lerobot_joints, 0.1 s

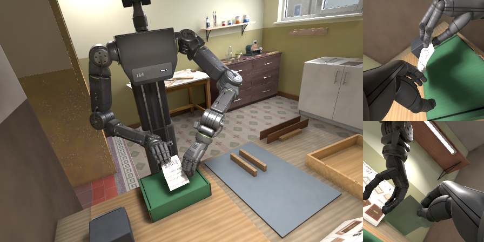R joints -5 19 -47 93 70 51 -60, 458 -70 994, 91 4 -42, 42 2 91, 0, tips 12 38 104, 16 46 105, 3 46 105, -10 40 101, -23 42 92. L joints 47 25 -70 80 72 -49 -29, 502 8 957, -5 -3 -100, -32 95 -2, 38, tips 13 -15 104, 17 -65 105, 3 -65 105, -11 -66 102, -23 -67 92. Torso joints 918. Base. Camera 1050 -178 1442, -86 27 -43, 35 93 -13
{"right_j1.pos": -4.7, "right_j2.pos": 19.2, "right_j3.pos": -47.1, "right_j4.pos": 93.0, "right_j5.pos": 70.4, "right_j6.pos": 51.0, "right_j7.pos": -60.2, "right_grip.pos": 0, "right_thumb_x.pos": 12.2, "right_thumb_y.pos": 37.7, "right_thumb_z.pos": 104.0, "right_index_x.pos": 16.2, "right_index_y.pos": 45.8, "right_index_z.pos": 105.1, "right_middle_x.pos": 3.1, "right_middle_y.pos": 45.7, "right_middle_z.pos": 104.9, "right_ring_x.pos": -10.4, "right_ring_y.pos": 40.1, "right_ring_z.pos": 101.1, "right_little_x.pos": -23.2, "right_little_y.pos": 42.2, "right_little_z.pos": 91.8, "left_j1.pos": 46.9, "left_j2.pos": 25.0, "left_j3.pos": -69.9, "left_j4.pos": 79.9, "left_j5.pos": 72.4, "left_j6.pos": -49.1, "left_j7.pos": -28.7, "left_grip.pos": 47, "left_thumb_x.pos": 12.8, "left_thumb_y.pos": -14.7, "left_thumb_z.pos": 104.2, "left_index_x.pos": 17.4, "left_index_y.pos": -64.7, "left_index_z.pos": 105.0, "left_middle_x.pos": 3.4, "left_middle_y.pos": -65.0, "left_middle_z.pos": 105.3, "left_ring_x.pos": -10.7, "left_ring_y.pos": -65.6, "left_ring_z.pos": 102.1, "left_little_x.pos": -22.9, "left_little_y.pos": -66.6, "left_little_z.pos": 91.7, "t1.pos": 918.1, "forward.pos": 0.0, "left.pos": 0.0, "turn_left.pos": 0.0}

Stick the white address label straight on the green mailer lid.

{"right_j1.pos": -4.5, "right_j2.pos": 19.1, "right_j3.pos": -47.3, "right_j4.pos": 92.7, "right_j5.pos": 70.4, "right_j6.pos": 50.9, "right_j7.pos": -59.9, "right_grip.pos": 0, "right_thumb_x.pos": 14.6, "right_thumb_y.pos": 52.8, "right_thumb_z.pos": 96.9, "right_index_x.pos": 16.4, "right_index_y.pos": 34.8, "right_index_z.pos": 100.3, "right_middle_x.pos": 3.3, "right_middle_y.pos": 40.4, "right_middle_z.pos": 102.4, "right_ring_x.pos": -10.0, "right_ring_y.pos": 40.7, "right_ring_z.pos": 100.7, "right_little_x.pos": -23.6, "right_little_y.pos": 42.4, "right_little_z.pos": 91.8, "left_j1.pos": 46.9, "left_j2.pos": 25.0, "left_j3.pos": -69.9, "left_j4.pos": 79.9, "left_j5.pos": 72.4, "left_j6.pos": -49.1, "left_j7.pos": -28.7, "left_grip.pos": 47, "left_thumb_x.pos": 12.2, "left_thumb_y.pos": -13.7, "left_thumb_z.pos": 103.8, "left_index_x.pos": 17.4, "left_index_y.pos": -64.8, "left_index_z.pos": 105.0, "left_middle_x.pos": 3.4, "left_middle_y.pos": -64.7, "left_middle_z.pos": 105.8, "left_ring_x.pos": -10.7, "left_ring_y.pos": -65.4, "left_ring_z.pos": 102.1, "left_little_x.pos": -22.9, "left_little_y.pos": -66.6, "left_little_z.pos": 91.8, "t1.pos": 918.1, "forward.pos": 0.0, "left.pos": 0.2, "turn_left.pos": 0.0}
